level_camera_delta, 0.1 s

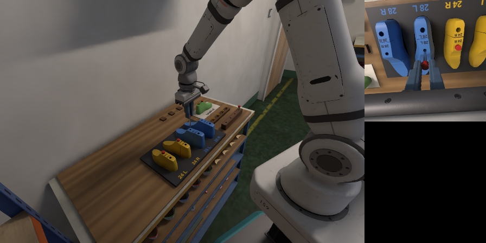R 0 403 608, 0 100 0, -66 -1 -75, 12. Base. Camera 589, -5 58 81, 100 8 0

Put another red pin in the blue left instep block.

R500506500500500500488 B500500500
